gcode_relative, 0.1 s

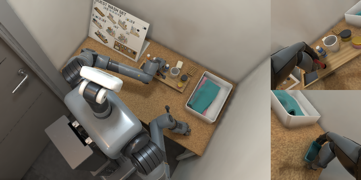R 379 -211 29, -1 0 -100, 63 -78 0, 75, tips 17 1 124, 28 92 124, 6 93 125, -16 88 121. L 538 143 94, -1 0 -100, -96 -29 1, 12, tips 17 -32 124, 25 -60 125, 6 -60 125, -13 -54 121. Base. Camera -6 -244 1408, 24 27 -93, 76 -66 0

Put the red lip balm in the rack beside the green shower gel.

T1 G91 G1 X0.0 Y0.0 Z0.0 A0.0 B0.0 C0.0 S60.6
T2 G91 G1 X0.3 Y0.2 Z-1.5 A0.0 B0.0 C0.0 S0.0
